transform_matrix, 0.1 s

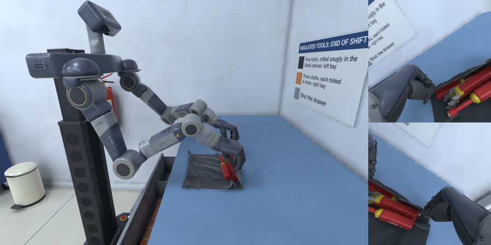R 612 -190 901, 24 12 -96, 97 0 24, 0, tips 15 42 125, 21 52 126, 3 50 125, -13 47 122, -28 49 110. L 626 10 895, 23 -12 -96, -97 0 -24, 0, tips 14 -40 125, 20 -51 126, 3 -51 125, -12 -47 122, -28 -49 109. Base. Camera 504 -864 1282, -11 95 -30, 99 11 -4
right matrix: -0.024 0.971 0.236 0.612 0.993 -0.004 0.119 -0.190 0.116 0.237 -0.964 0.901; gripper: 0.000; thumb: 0.015 0.042 0.125; index: 0.021 0.052 0.126; middle: 0.003 0.050 0.125; ring: -0.013 0.047 0.122; little: -0.028 0.049 0.110
left matrix: -0.029 -0.972 0.235 0.626 -0.993 0.001 -0.120 0.010 0.116 -0.237 -0.965 0.895; gripper: 0.000; thumb: 0.014 -0.040 0.125; index: 0.020 -0.051 0.126; middle: 0.003 -0.051 0.125; ring: -0.012 -0.047 0.122; little: -0.028 -0.049 0.109
base: 0.000 0.000 0.000

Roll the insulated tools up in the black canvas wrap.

right matrix: -0.029 0.960 0.278 0.602 0.993 -0.005 0.119 -0.190 0.116 0.279 -0.953 0.899; thumb: 0.017 0.065 0.115; index: 0.020 0.037 0.120; middle: 0.004 0.045 0.123; ring: -0.013 0.048 0.122; little: -0.028 0.049 0.109
left matrix: -0.035 -0.962 0.272 0.616 -0.993 0.002 -0.121 0.009 0.116 -0.274 -0.955 0.892; thumb: 0.018 -0.064 0.116; index: 0.020 -0.038 0.121; middle: 0.004 -0.046 0.123; ring: -0.012 -0.048 0.122
